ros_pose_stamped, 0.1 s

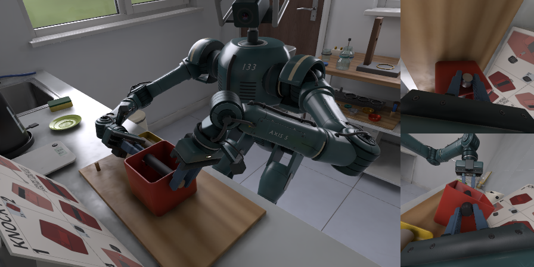R 550 45 93, -1 100 -1, 77 2 64, 27. L 549 208 95, 38 -34 -86, 92 1 40, 26. Base. Camera 806 594 512, -55 -65 -53, -73 68 -7
right_pose: {position: {x: 0.5502, y: 0.0451, z: 0.0925}, orientation: {x: -0.298, y: -0.646, z: -0.634, w: 0.302}}
right_gripper: {position: 0.0271}
left_pose: {position: {x: 0.5488, y: 0.2081, z: 0.0947}, orientation: {x: 0.703, y: 0.660, z: 0.020, w: 0.263}}
left_gripper: {position: 0.0261}
base: {forward: 0.0000, left: 0.0000, turn_left: 0.000}

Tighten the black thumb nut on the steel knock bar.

right_pose: {position: {x: 0.5497, y: 0.0456, z: 0.0931}, orientation: {x: -0.454, y: -0.551, z: -0.532, w: 0.454}}
right_gripper: {position: 0.0201}
left_pose: {position: {x: 0.5497, y: 0.2086, z: 0.0926}, orientation: {x: 0.689, y: 0.616, z: 0.128, w: 0.360}}
left_gripper: {position: 0.0141}
base: {forward: -0.0001, left: -0.0001, turn_left: 0.000}
